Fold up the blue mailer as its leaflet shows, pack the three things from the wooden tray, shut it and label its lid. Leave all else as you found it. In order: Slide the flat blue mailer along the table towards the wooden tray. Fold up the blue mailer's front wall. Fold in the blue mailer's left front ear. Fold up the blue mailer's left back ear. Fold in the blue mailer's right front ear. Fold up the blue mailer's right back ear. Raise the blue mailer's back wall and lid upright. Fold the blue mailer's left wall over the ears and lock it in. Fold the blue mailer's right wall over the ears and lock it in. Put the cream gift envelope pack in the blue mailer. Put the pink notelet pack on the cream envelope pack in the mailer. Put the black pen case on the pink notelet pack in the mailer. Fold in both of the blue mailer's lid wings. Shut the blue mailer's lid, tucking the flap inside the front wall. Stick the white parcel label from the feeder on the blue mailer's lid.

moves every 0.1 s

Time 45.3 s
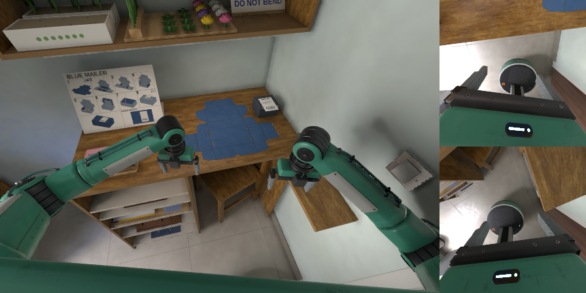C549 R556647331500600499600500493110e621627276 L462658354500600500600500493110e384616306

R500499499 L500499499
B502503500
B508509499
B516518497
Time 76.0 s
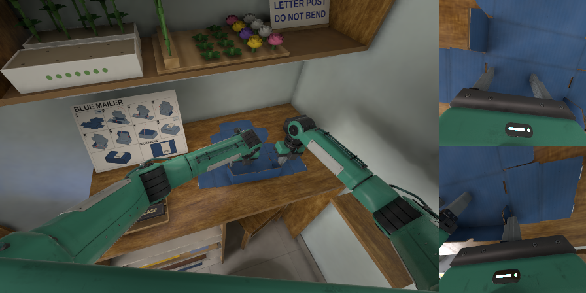C549 R564678378483599496597517517000e611622295 L523687387495596526598500519080e450621321

R467499495499500513500
R474500485499500512500
R482500480498500510500
R489501481498500507500
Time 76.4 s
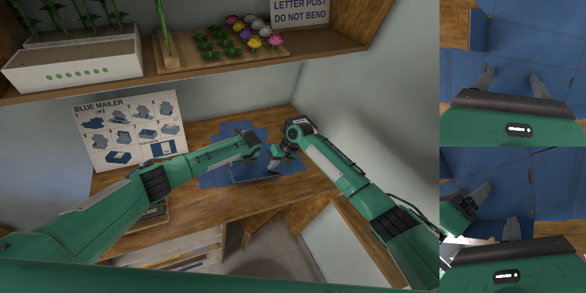C549 R554678372467594494593533517000e610626291 L523687387495596526598500519080e450620321

R494500485499500505500e507503490
R498500490
R501501494
R501501497
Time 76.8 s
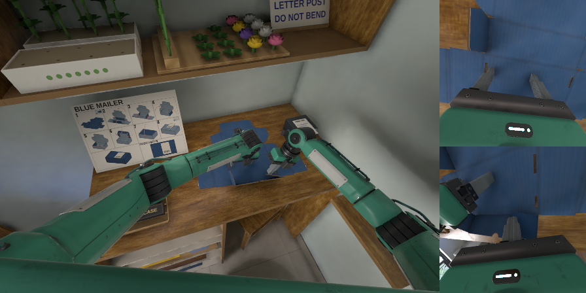C549 R553678368465593494592536517000e612627287 L523687387495596526598500519080e450621321

hold
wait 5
R501502501
hold
R501501501500500501500
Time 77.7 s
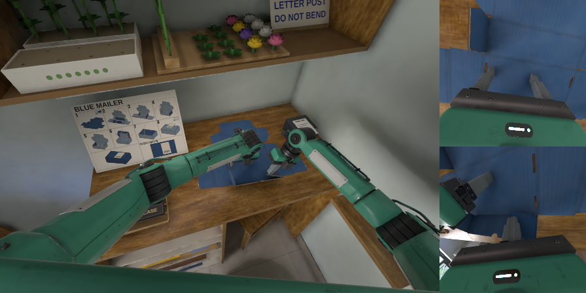C549 R553679368465593494592536517000e612627287 L523687387495596526598500519080e450621321

hold
hold
R501491518502501500500
R503482535505502500500
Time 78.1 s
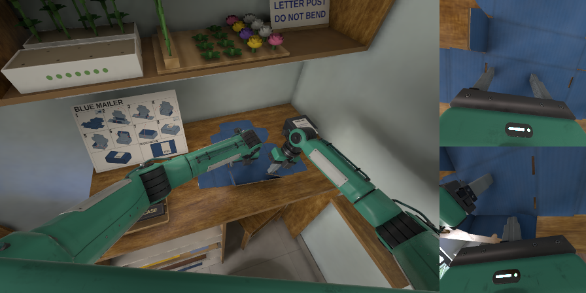C549 R554677371464593495592537517000e611627289 L523687387495596526598500519080e450621321

R512480545509503497500
R523483547512503493500
R529490548512503490500
R531500548512503490500
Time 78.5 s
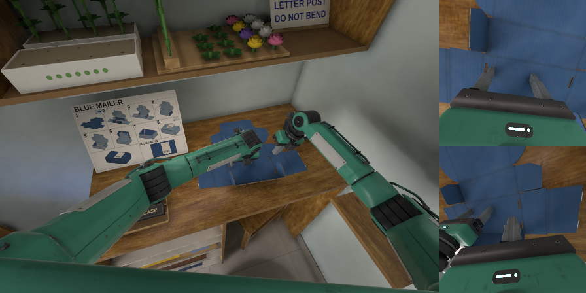C549 R562670391472595511595526518000e609620298 L523687387495596526598500519080e450621321

R531510547512502490500
R530518545512502490500
R526528539511501490500
R520535530509501491500
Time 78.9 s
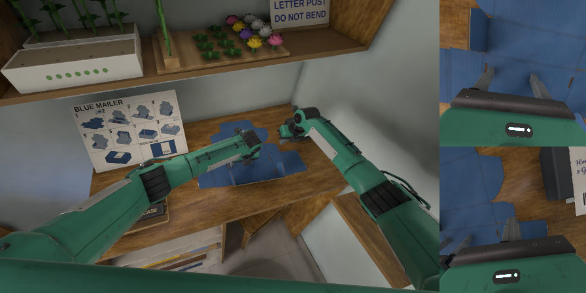C549 R575678410486595528598509518000e603617304 L523687387495596526598500519080e450621321

R511533516507501493500
R502526505504500495500
R492515499
R486506497
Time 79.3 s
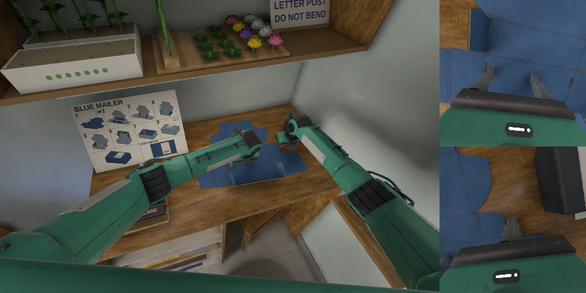C549 R577688414494594534598500518000e598619306 L523687387495596526598500519080e450621321

R488502497
R493500499
R494495499
R493490499e504496501
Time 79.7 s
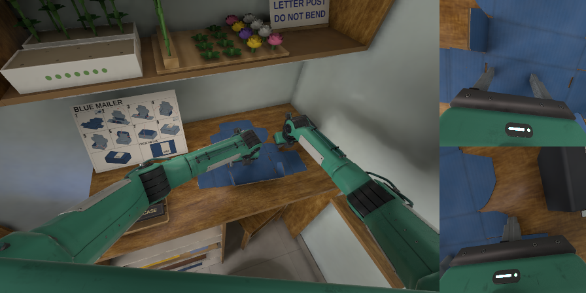C549 R575687413495594534598499518000e597620305 L523687387495596526598500519080e450621321

R492487498
R491485498499500502500
R488485498497500506500
R484487497495499510500
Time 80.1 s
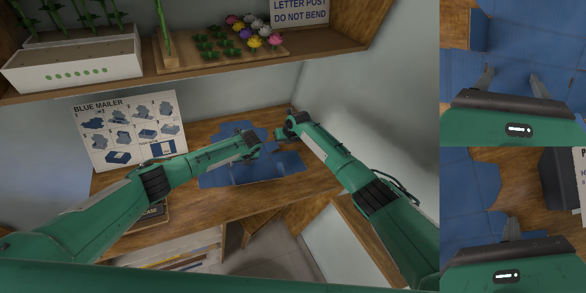C549 R573680413492594533598502517000e600618306 L523687387495596526598500519080e450621321

R479490496493499513500
R473495495492499515500
R465502494492499516500
R463504494492499516500
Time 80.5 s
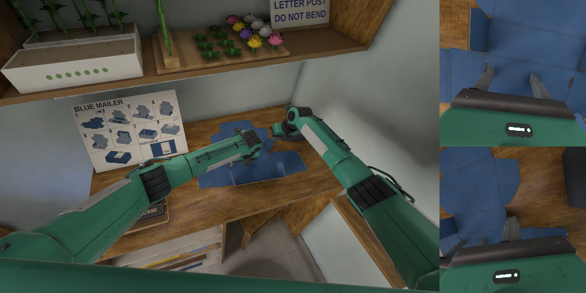C549 R564677411475594524596521517000e596617308 L523687387495596526598500519080e450620321

R465511494493498515500
R471517495494498513500
R480519496496499507500
R487518498
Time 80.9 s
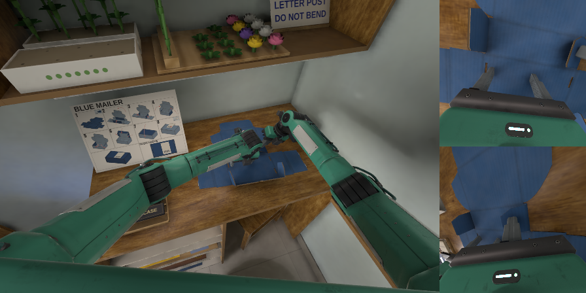C549 R550684409456589514589542516000e587619310 L523687387495596526598500519080e450620321

R493512499
hold
hold
R500490498498497494500
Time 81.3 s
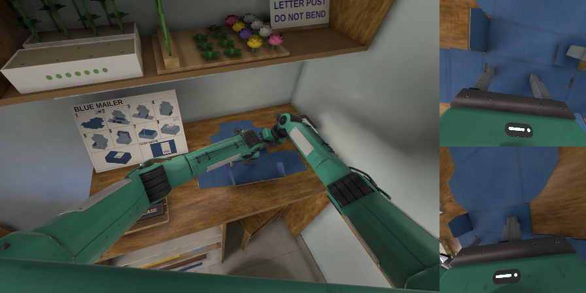C549 R548686409456589514589542516000e585619311 L523687387495596526598500519080e450621321

R501479497497493489510
R502481498500488490508
R503490499502484494504
R504495499502483495500
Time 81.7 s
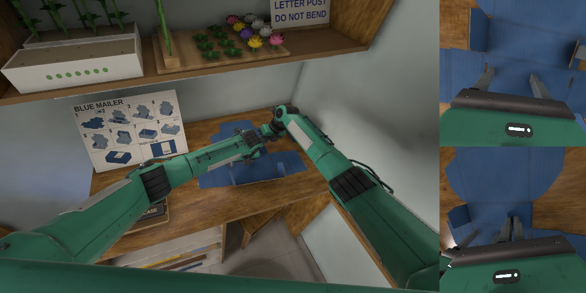C549 R549679408466594507590530532008e586615314 L523687387495596526598500519080e450620321

R504495500503483495509
R504496499503483496500
R504496499503483496505
R504496500503483495500
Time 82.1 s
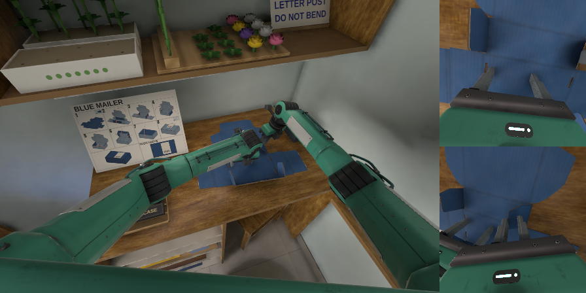C549 R550677407471596503580522555022e586612315 L523687387495596526598500519080e450620321

R503496500503483495505
R503496500503483495500
R504496500503483496505e500491505
R504495500503483496500
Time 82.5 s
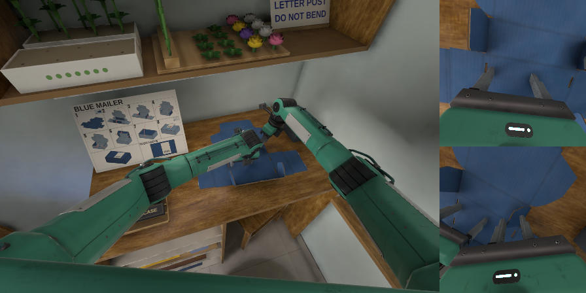C549 R552675407478597501564514576032e586609317 L523687387495596526598500519080e450620321

R504496500503483495506
R503496500503483495500
R503495500503483496505
R504495500503483496500
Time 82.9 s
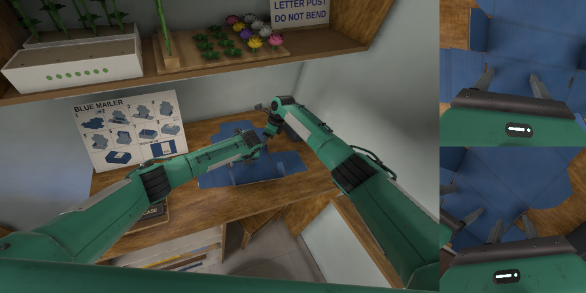C549 R553673407484599501543506590043e587608318 L523687387495596526598500519080e450621321

R504496500503483496505
R503496500503483495500
R503496500503483495505
R503496501503483496500
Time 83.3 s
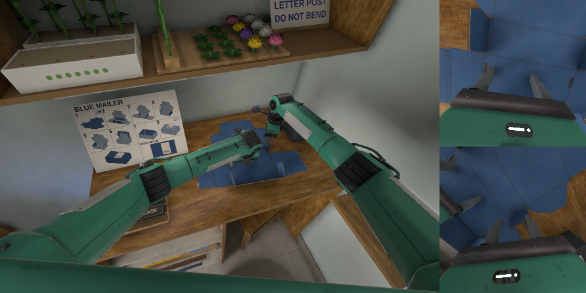C549 R555671407491600503518499598053e589606318 L523687387495596526598500519080e450621321

R503495501503483496505
R504495501503483495500
R504498501503484496519
R507508503502487497500
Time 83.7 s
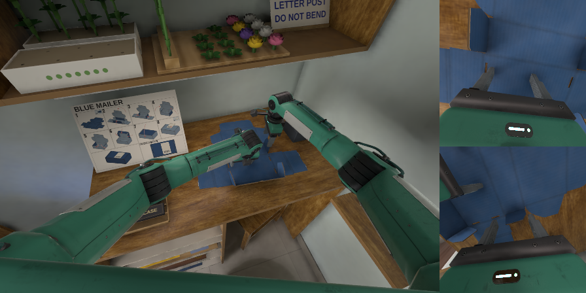C549 R556669407497600506492494599076e591605318 L523687387495596526598500519080e450621321

R510519506500490497508
R507528508498495498500
R504530506495499499500
R503520495492500498500
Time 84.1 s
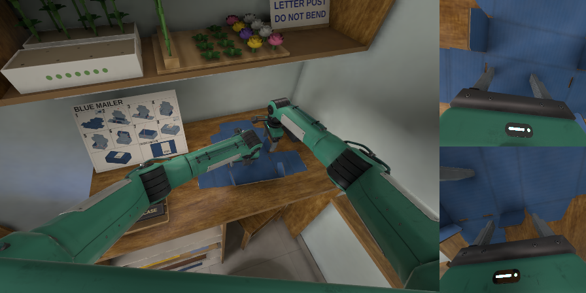C549 R559680410499600502482498598084e581605321 L523687387495596526598500519080e450621321

R504506485491500498500
R504496485493500498500
R503489489496500499510
R504485484495500499500
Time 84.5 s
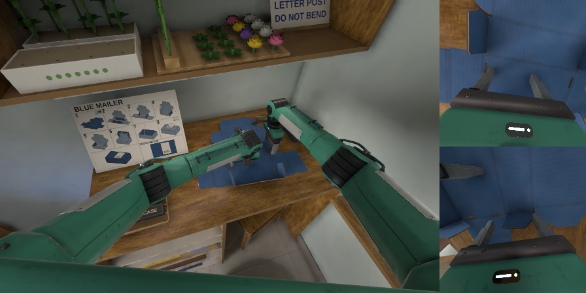C549 R560679405502600492482508598094e582604321 L523687386495596526598500519080e450621320

R505481479494500499510e522498495
R506483473494500499500
R507487470495501499503
R507493468497501500500
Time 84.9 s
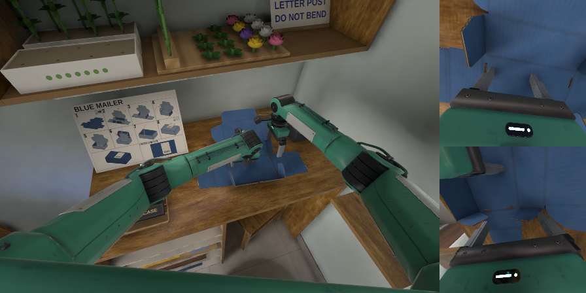C549 R562671395503599488482513598110e594605316 L524687386495596526598500518080e450621320

R507499470 L498515499
R506504474
R505508480498500500497
R504513485504500501500
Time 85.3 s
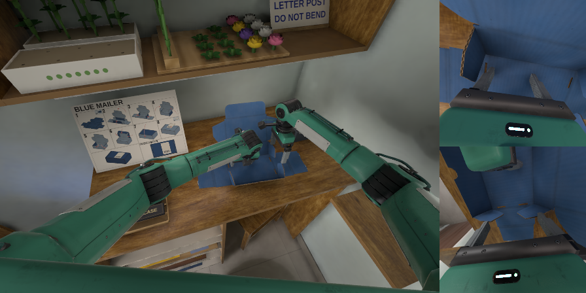C549 R564669386502599490482510598106e605609310 L523688387495596526598500518080e451621321

R503516489508500502472
R500516493504500501500
R498516499500500500468
R497518501
